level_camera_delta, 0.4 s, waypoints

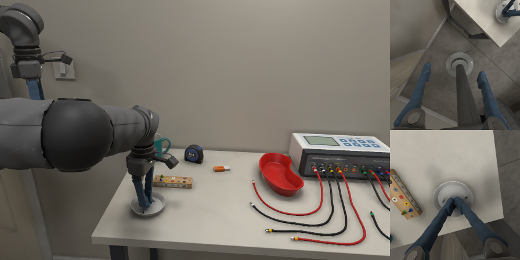R -136 505 643, 0 100 0, -25 0 -97, 1. L -442 272 729, 0 100 0, 43 0 -90, 124. Camera 1347, 1 39 92, 100 -2 0

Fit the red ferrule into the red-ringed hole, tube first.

R500504500500508500515 L500500500
